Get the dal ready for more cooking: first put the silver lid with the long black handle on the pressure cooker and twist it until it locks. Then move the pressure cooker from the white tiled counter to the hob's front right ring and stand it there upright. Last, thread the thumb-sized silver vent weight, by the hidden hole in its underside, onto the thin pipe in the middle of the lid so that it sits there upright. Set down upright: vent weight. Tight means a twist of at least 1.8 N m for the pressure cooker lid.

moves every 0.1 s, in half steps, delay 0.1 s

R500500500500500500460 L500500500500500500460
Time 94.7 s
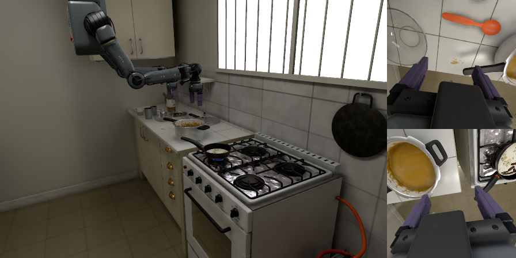C518 R501584642500600500545500411094e416538612 L451594759500600500545500411094e367533726

R493504502500496500460 L492502501500498500460
R485510506500492500460 L479508503500494500460
R466522513500484500460 L455518507500488500500
R448532522500474500460 L430526510500482500500
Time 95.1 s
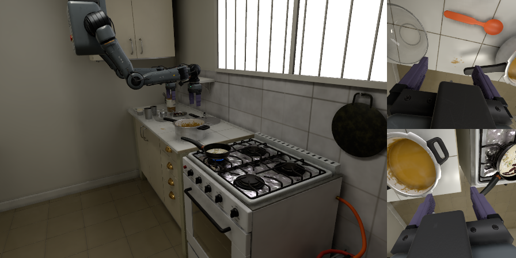C518 R498585643500600500549500413068e414539612 L448596759500600500548500412090e365534725

R433544528500466500465 L411534510500478500460
R426548530500460500500 L405538512500474500472
R422550532500458500500 L402538515500472500500
R421550533500458500500 L400538514499472502500
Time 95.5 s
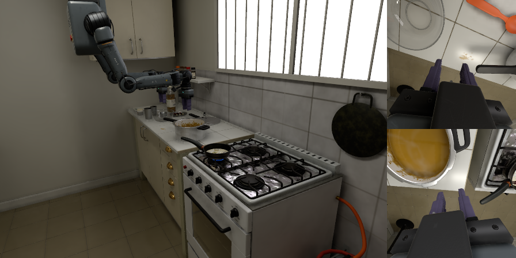C518 R483595649500600500571500430026e403543611 L428603762501600500563500423041e350542721

R422550532500458500500 L400538514499474502500
R422550532500458500500 L402538513500474500500
R426548530500462500500 L405536512500474500500
R433542528500466500500 L412534513502476501500
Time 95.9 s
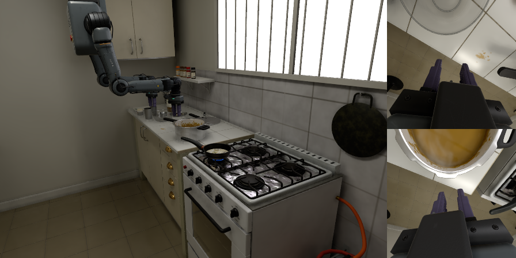C518 R466606657500600500590499456026e392546607 L406611765501600499578499438041e334547715

R448532522502472501500 L431526511502482501500
R465522515502480501500 L454516506500488500500
R484512507500490500500 L477508502500492500500
R496504502 L492504501
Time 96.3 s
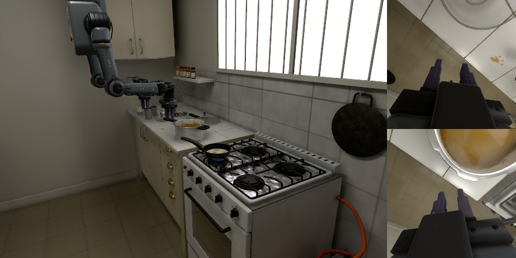C518 R455612661500600500597500474026e387547604 L393616767500600500585499448041e325548709

hold
hold
hold
B503501498
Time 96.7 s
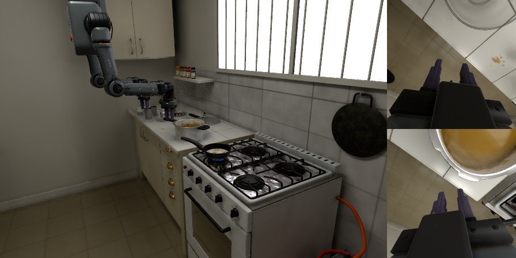C518 R455613661500600500597500474026e387547603 L392617767500600500586500449041e325548708

B510503491
B520507483
B531510474
B540512467
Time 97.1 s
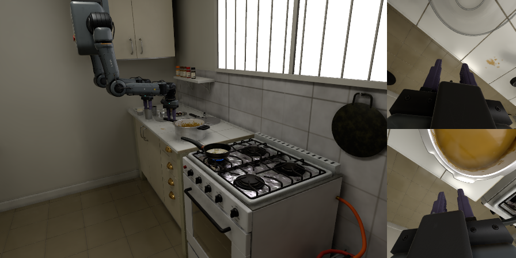C518 R461613661500600500595500469026e391547607 L404617770500600500583500444041e334548715

B547514461
B553516456
B558518451
B561518448
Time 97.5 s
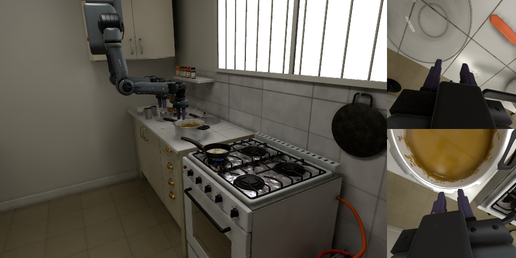C518 R480613661500600500590500457026e402547617 L438617777500600500575500434041e361548732

B563518447
B563518448
B561518450
B557517453
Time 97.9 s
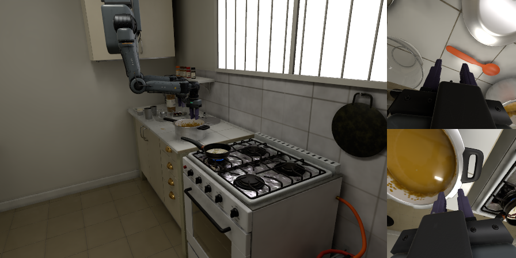C518 R500613659500600500583500444026e414547625 L474616779500600500565500424041e387548744

B551515457
B544513462
B536511469
B528509477
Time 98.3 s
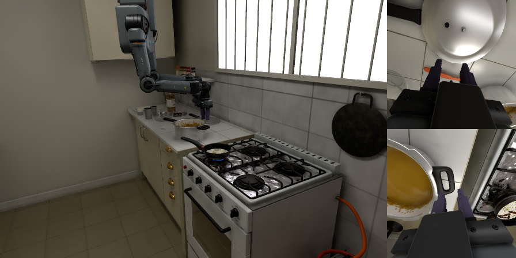C518 R517613654500600500575500434026e428547632 L507616777500600500554500416041e418548754

B518506485
B508503493
hold
hold
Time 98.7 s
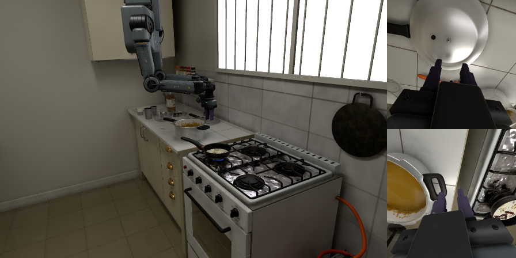C518 R522613652500600500573500431026e434547634 L517616775500600500551500414041e429548756

hold
hold
L503516505
L507534511
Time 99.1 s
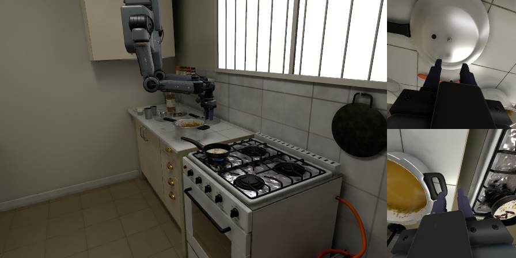C518 R521613652500600500573500431026e434547634 L516617775500600500551500414041e429548756

L511554515
L513570519
L513574521500498500500
L513570519
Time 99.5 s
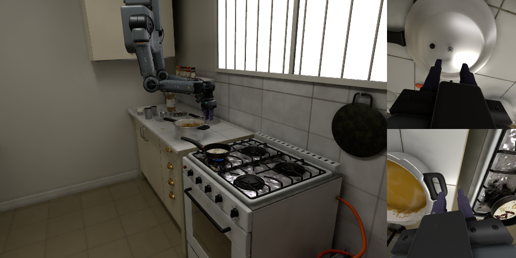C518 R522613652500600500573500431026e434547634 L519630779500600500551500414041e435547756

L508558512
L503544505
L500532503
L502520501
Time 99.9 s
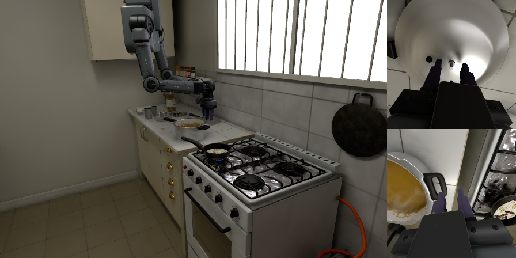C518 R522613652500600500573500431026e434547634 L521642781500600500552500414041e443546758

L500510500
hold
hold
L500500500500500500460
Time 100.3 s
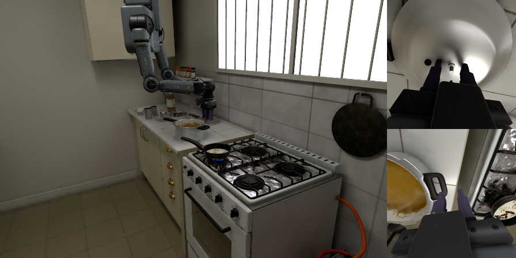C518 R522613652500600500573500431026e434547634 L521644781500600500552500414041e445546759

hold
hold
hold
hold
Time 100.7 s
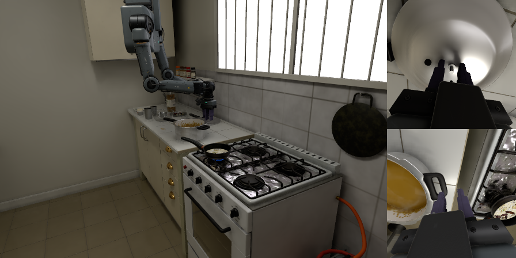C518 R522613652500600500573500431026e434547634 L521645781500600500552500414022e445546759

hold
L500498500
L498492496
L495484491
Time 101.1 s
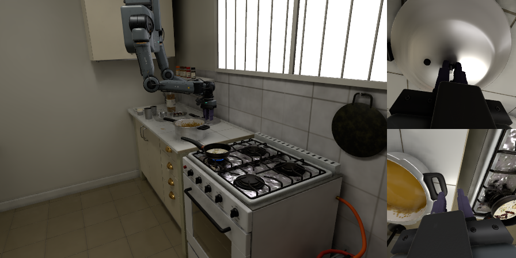C518 R522613652500600500573500431026e434547634 L520644781500600500552500415007e444546758

L494468482
L495450475
L491436467
L486428457
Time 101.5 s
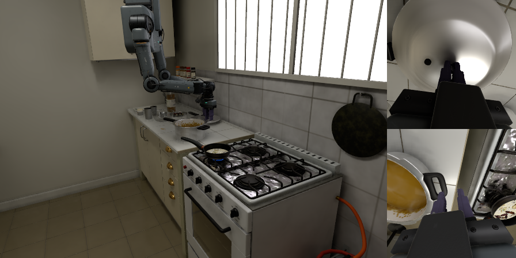C518 R522613652500600500573500431026e434547634 L519636776500600500552500415008e439547756

L486426455
L486426455
L487428456
L487434459
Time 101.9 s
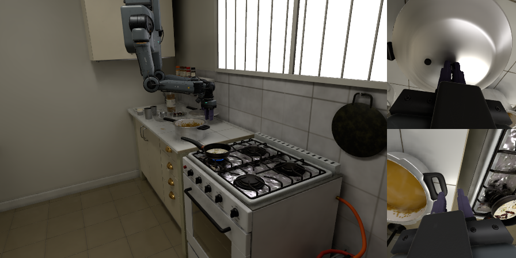C518 R521613652500600500573500431026e434547634 L515620766500600500552500415008e429548754

L491450470
L494468482
L498484493
hold
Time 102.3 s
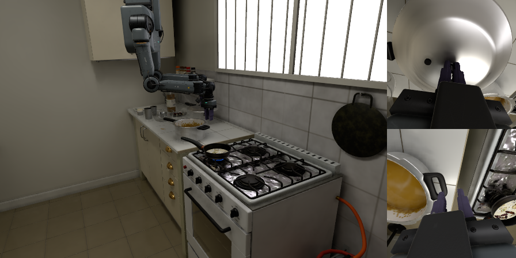C518 R521613652500600500573500431026e434547634 L513611760500600499552499415008e424548756

L502496501
hold
L500496500
L497496487502496501500
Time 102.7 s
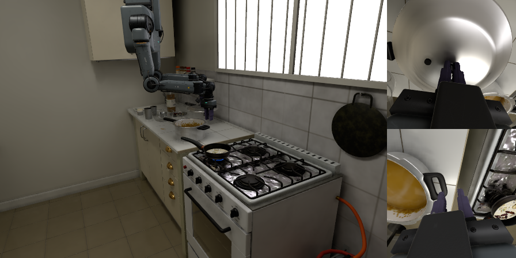C518 R521613652500600500573500431026e434547634 L513611760500600499552499415008e424548756

L490496471502490501500
L479498447501482498500
L471498425500476497500
L466496412500472500500
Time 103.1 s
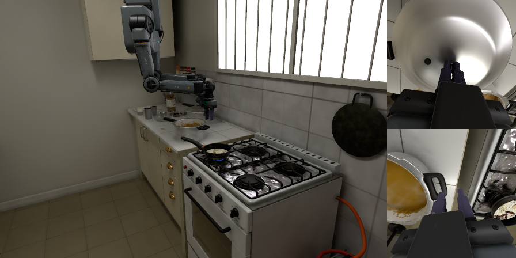C518 R522613652500600500573500431026e434547634 L510611751501600500561499421008e421548757

L466494410500470500500
L466496410498470499500
L465496407498472499500
L466496405498472499500
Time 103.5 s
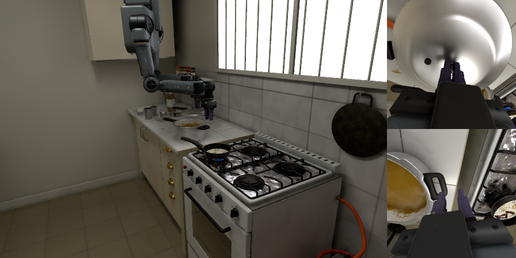C518 R521613652500600500573500431026e434547634 L502610730503600499577498437008e418547759

L467496408498470499500
L464496408497470500500
L467494408499470502500
L467496408500470500500
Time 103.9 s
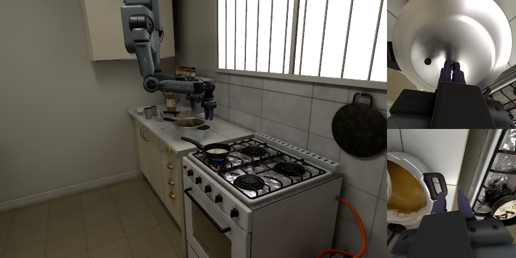C518 R521613652500600500573500431026e434547634 L495610710504600499590496456008e422547760

L467496408498472499500
L467496414498474499500
L471498425498476499500
L482504446499484502500
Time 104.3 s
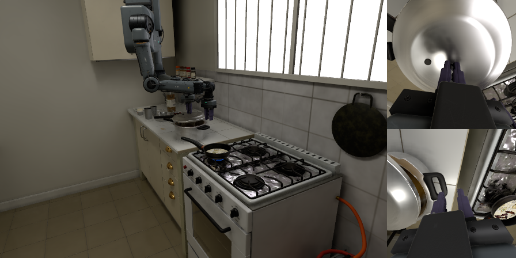C518 R521613652500600500573500431026e434547634 L488610690506600499597494477008e429548754

L487508469499490502500
L495508488
L498508499
L502508501
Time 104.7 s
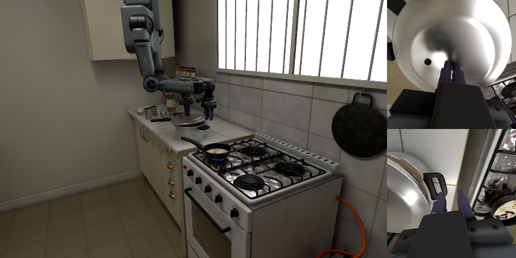C518 R521613652500600500573500431026e434547634 L485612684506600499598494484008e429547748

L501510498
L504512498
L506510499
L508504499
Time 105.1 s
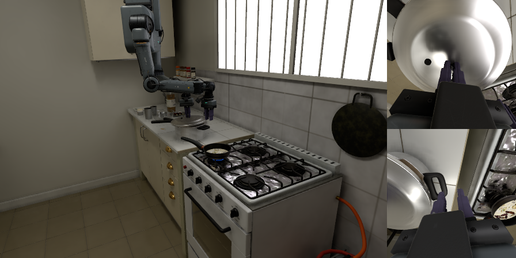C518 R521613652500600500573500431026e434547634 L486615684506600499598494483008e426547745

L513500497
L513500497500500503500
L508502499501500506500
L507504501501500506500
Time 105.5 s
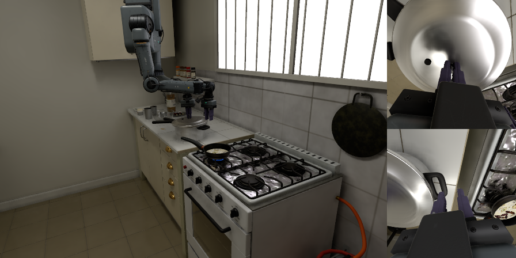C518 R521613652500600500573500431026e434547634 L488617683504600499599496483008e427547743

L504504501501500506500
L504504501502500504500
L503504500502500504500
L502502501
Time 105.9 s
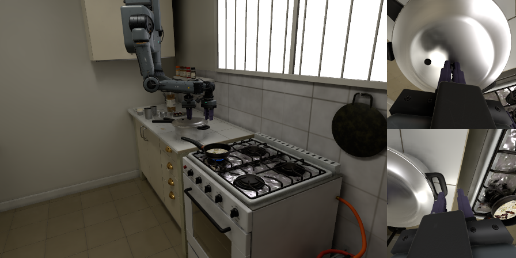C518 R521613652500600500573500431026e434547634 L488618683500600499599500483008e427546741

hold
hold
R497506503 L502500501500500500532
R495514506
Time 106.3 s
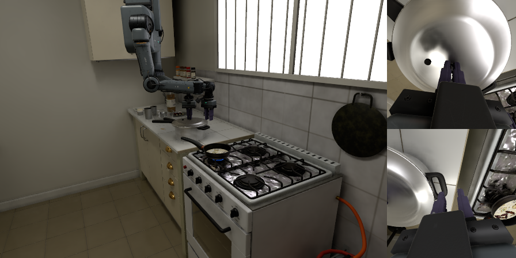C518 R521613652500600500573500431026e434547634 L488619683500600500599500483008e428546740

R490526510 L502492501
R487534513 L502482501
R487540515 L499466502500506500500
R490540512 L491464505502514501540
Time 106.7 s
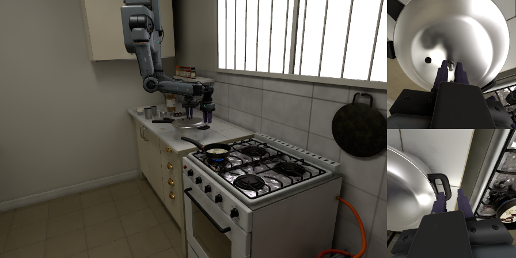C518 R519619654500600500573500431026e433547632 L488616683500600499598500483025e428546741

R492536506500498500500 L474480507502528501540
R496534502 L458494510500544500540
R499532502 L451502512500554500533
R499528502 L449506512499558502500
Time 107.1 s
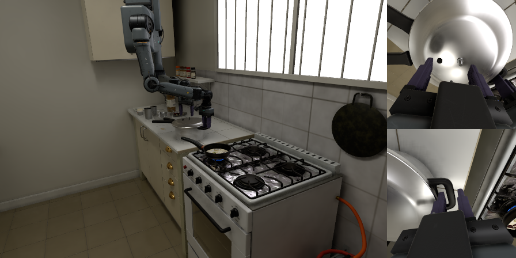C518 R518628656500600499573500432026e434547631 L482612685500600500591500457082e429547749

R500520500 L446508512499560502500
R500514500502500501474 L444508511500560500500
L447506511500560500500
L449506512500560500500
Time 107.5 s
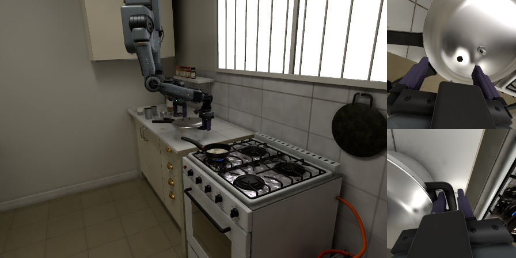C518 R517632656499600500573500432026e436547631 L469614687500600500562500421094e424548759

L446508512500560500500
L446508512499560502500
L447508511499560502500
L449508512500560500500
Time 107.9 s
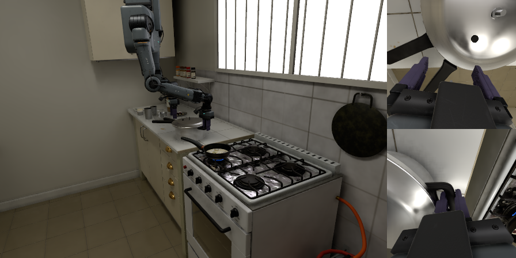C518 R517632656499600500573501432017e436547631 L457615690500600500519500402094e420547768

L456512510500552500500
L465520508500542500500
L476530504500528500500
L487536503500514500500
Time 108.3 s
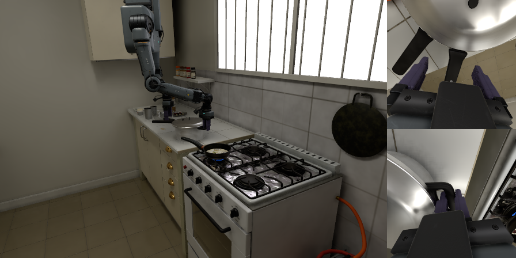C518 R517632656499600500573501432017e436547631 L448619692500600500482500402094e418545774

L496530502
L500520500499502502500
L503510500
hold
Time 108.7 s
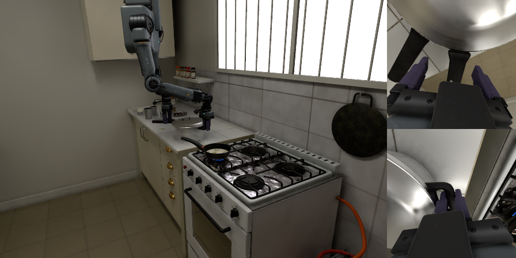C518 R517632656499600500573501432017e436547631 L447625693499600500477500403094e416545773

hold
hold
L502500507500504500500
R503502497 L506500515500510500500
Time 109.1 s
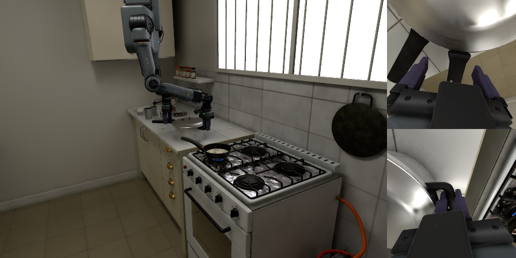C518 R517632656499600500573501432017e436547631 L447625693499600500477500403094e416545773

R503504497 L510500526500518500500
R503506497 L512500533500526500500
L517500540500528500500
R501508498 L520500539500530500500
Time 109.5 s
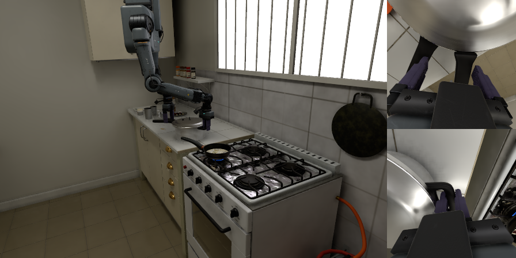C518 R517632656499600500573501432017e436547632 L449625699499600500462500408094e414544777

L522500539501530498500
L525500539501530498500
L527500540501528498500
L526500537501526498500
